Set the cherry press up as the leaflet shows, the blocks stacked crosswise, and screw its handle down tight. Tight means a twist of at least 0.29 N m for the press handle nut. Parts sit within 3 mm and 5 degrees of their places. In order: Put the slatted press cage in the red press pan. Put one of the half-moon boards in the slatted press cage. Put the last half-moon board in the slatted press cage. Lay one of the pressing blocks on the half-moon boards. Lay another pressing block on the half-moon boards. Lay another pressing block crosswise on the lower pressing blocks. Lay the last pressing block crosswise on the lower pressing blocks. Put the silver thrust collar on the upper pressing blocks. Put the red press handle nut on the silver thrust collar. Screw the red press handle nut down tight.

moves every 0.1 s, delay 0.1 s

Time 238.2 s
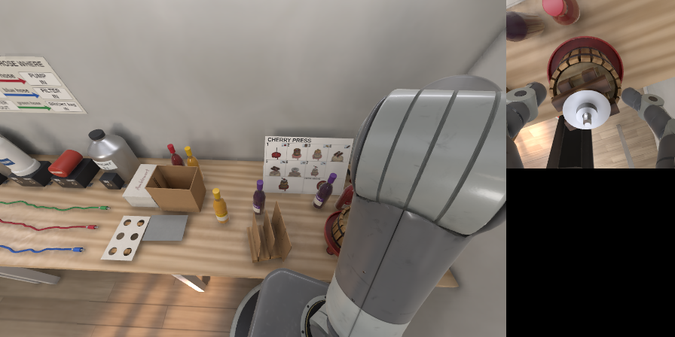C549 R611629341505600501591496459082t500440676i530621660m500545678r470625657e535529281

R521507546505485498500t500510500
R522508547506484498500t500510500
R522510547506484499500t500501500m500498500
R522512547506484499500t500505499i500502498m500489498r500497503
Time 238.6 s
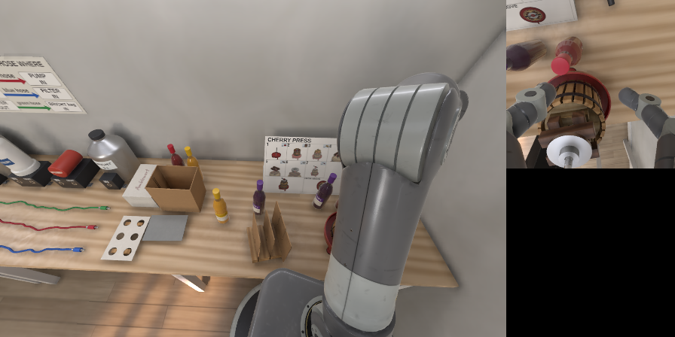C549 R620633361505600508598497482070t500449676i530621660m500543678r470625657e542537297

R521515546506484500500t500504500i500503497m500499500r500501500
R521517545507485500500t500505500
R521521544507485500500t500501500i500504496m500504501r500501499
R520524543506485500500t500503500i500505496m500502500e526527526
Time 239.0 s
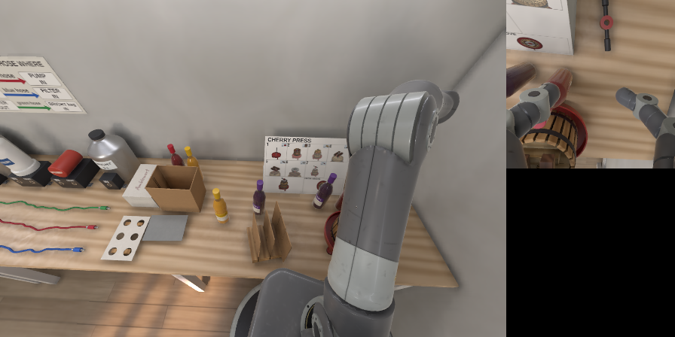C549 R630641381501599516600498506065t500453676i530620661m500541678r470624657e555547310

R518529540505489500500t500503500i500503497m500501500e524531526
R516534537504493500500i500504496r500502498
R514539532i500502498
R512543526
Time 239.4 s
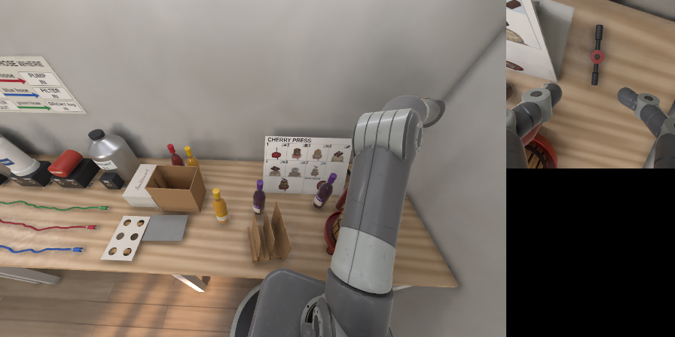C549 R637656397498598519598499518063t500455676i530624657m500541678r470623659e566563322

R508548518
R505549512
R503548506
R501544502
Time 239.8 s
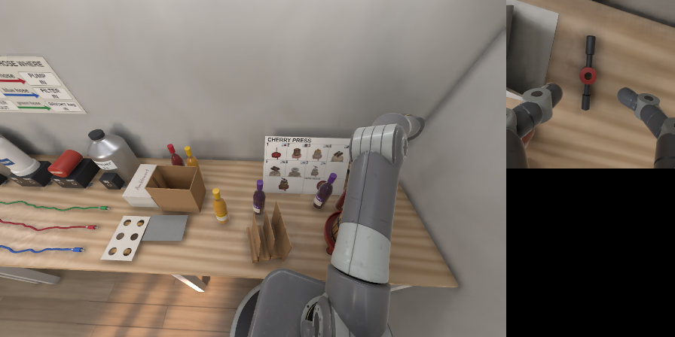C549 R639677403498598520598499518063t500455676i530625657m500541678r470623659e571576328

R500538500
R499530500
R500521499e498510505
R500514499
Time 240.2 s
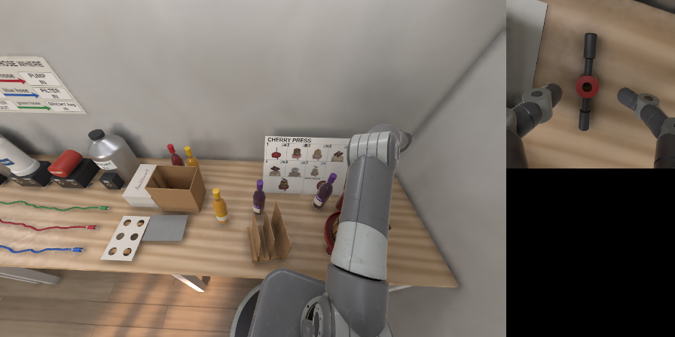C549 R640692403498598520598498518063t500455676i530625657m500541678r470623659e572582331

R500507500
hold
hold
R499500500m500499500r500502498
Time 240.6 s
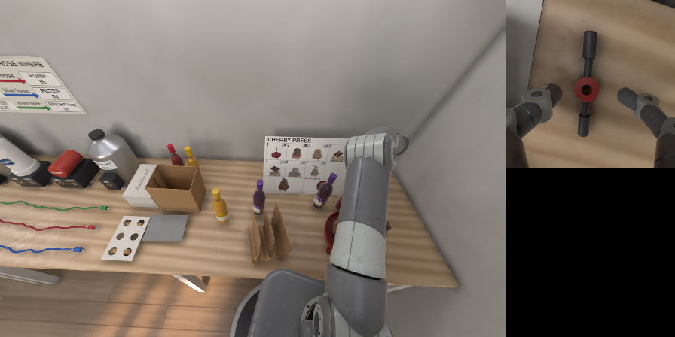C549 R640693403498598521598498518063t500455676i530625657m500541678r470623659e572583332

R499503500500501499500t500505500m500495500
R499506499
R499510499500502500500t500505500m500495500
R500512499t500505500m500495500
